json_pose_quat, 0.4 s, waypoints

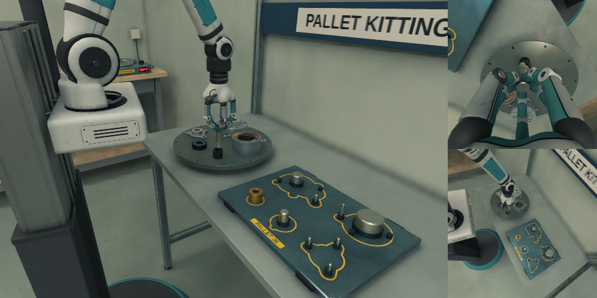R 423 106 128, 0 0 -100, 0 100 0, 17, tips 0 -15 146, 15 -4 145, 10 14 146, -11 14 146, -15 -5 145. Base. Camera 110 -765 497, 32 84 -44, 94 -35 0
{"arm": {"position": [0.423, 0.106, 0.128], "rotation": [0.001, 0.000, -1.000, 0.000], "gripper": 0.017, "thumb": [0.000, -0.015, 0.146], "index": [0.015, -0.004, 0.145], "middle": [0.010, 0.014, 0.146], "ring": [-0.011, 0.014, 0.146], "little": [-0.015, -0.005, 0.145]}, "base": [0.000, 0.000, 0.000]}

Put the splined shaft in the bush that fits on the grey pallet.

{"arm": {"position": [0.436, -0.033, 0.129], "thumb": [0.000, 0.011, 0.128], "index": [-0.015, 0.005, 0.122], "middle": [-0.012, -0.015, 0.118], "ring": [0.011, -0.015, 0.119], "little": [0.015, 0.005, 0.122]}}
